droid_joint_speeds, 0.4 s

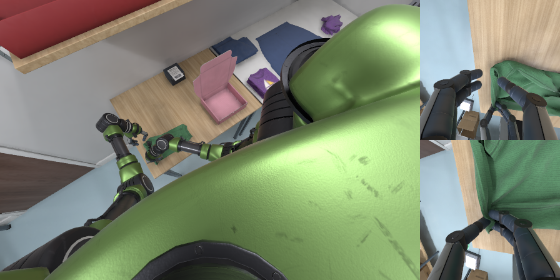R joints -41 3 82 49 -50 108, 399 167 829, 10 28 -96, 1 -96 -28, 0, tips 0 -7 146, 12 6 147, -12 7 148. L joints -2 17 78 30 -101 95, 538 179 876, -12 19 -98, -8 -98 -18, 26, tips 0 22 145, 12 -21 146, -12 -22 147. Torso joints 723. Base. Camera 76 -28 1700, 26 -18 -95, -56 -83 0

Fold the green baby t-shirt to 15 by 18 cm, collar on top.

[0.00, 0.00, 0.00, 0.00, 0.00, 0.00, 1.00, 0.000, 0.000, 0.000, 0.000, 0.000, 0.000, 0.000, 0.000, 0.000, -0.02, 0.06, -0.07, 0.32, 0.01, 0.05, 0.79, 0.000, 0.000, 0.000, 0.000, 0.000, 0.000, 0.000, 0.000, 0.000, 0.000, 0.000, 0.000, 0.000]
